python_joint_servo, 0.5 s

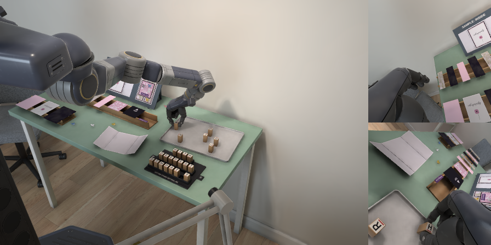R joints 6 73 102 38 -65 -98 -141, 531 -324 33, 0 0 -100, -4 100 0, 4, tips 15 32 124, 16 58 125, 6 43 72, -10 40 64, -21 39 57. L joints 70 72 -52 111 65 -98 24, 455 330 321, 0 0 -100, -100 0 0, 96, tips 15 12 123, 21 -106 124, 4 -106 125, -13 -107 122, -28 -104 102. Torso joints 500. Base. Camera -504 -684 801, 78 25 -57, 30 -95 0
right.servo_j([0.109, 1.271, 1.789, 0.658, -1.135, -1.703, -2.469])
right.gripper.move(0.004)
right.move_thumb(0.015, 0.032, 0.124)
right.move_index(0.016, 0.058, 0.125)
right.move_middle(0.006, 0.043, 0.072)
right.move_ring(-0.010, 0.040, 0.064)
right.move_little(-0.021, 0.039, 0.057)
left.servo_j([1.230, 1.260, -0.904, 1.939, 1.142, -1.714, 0.419])
left.gripper.move(0.096)
left.move_thumb(0.015, 0.012, 0.123)
left.move_index(0.021, -0.106, 0.124)
left.move_middle(0.004, -0.106, 0.125)
left.move_ring(-0.013, -0.107, 0.122)
left.move_little(-0.028, -0.104, 0.102)
torso.move(0.500)
base.move(0.000, 0.000, 0.000)

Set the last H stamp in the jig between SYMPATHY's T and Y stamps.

right.servo_j([0.009, 1.362, 1.827, 1.003, -1.135, -1.763, -2.500])
right.gripper.move(0.000)
right.move_thumb(0.016, 0.043, 0.121)
right.move_index(0.018, 0.047, 0.122)
right.move_middle(0.006, 0.044, 0.068)
right.move_ring(-0.009, 0.040, 0.059)
right.move_little(-0.021, 0.040, 0.053)
left.servo_j([1.230, 1.263, -0.901, 1.938, 1.146, -1.717, 0.420])
torso.move(0.498)
